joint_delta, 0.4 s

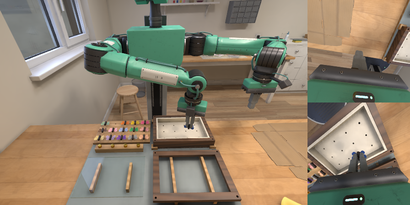R joints 96 -2 -103 84 97 -78 -74, 528 141 97, 0 0 -100, 38 93 -1, 7. L joints 85 76 -79 116 -89 95 -139, 488 413 164, 0 0 -100, 1 -100 0, 0. Torso joints 585. Base. Camera 1024 -4 528, -85 -2 -53, 0 100 -3

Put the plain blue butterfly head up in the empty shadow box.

R484431513399499486252497 L501499501500501501501501 T499 B500500500
